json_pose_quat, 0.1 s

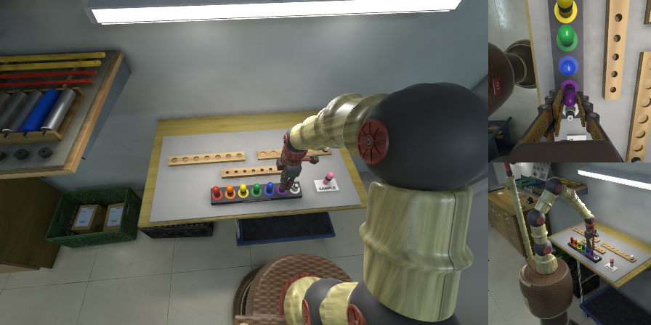R 457 43 99, 0 -1 -100, 99 12 0, 25. Camera 47 194 861, 55 2 -83, 3 -100 0
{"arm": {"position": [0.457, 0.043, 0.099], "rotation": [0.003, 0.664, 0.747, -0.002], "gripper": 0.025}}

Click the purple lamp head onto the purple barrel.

{"arm": {"position": [0.456, 0.042, 0.083], "gripper": 0.000}}
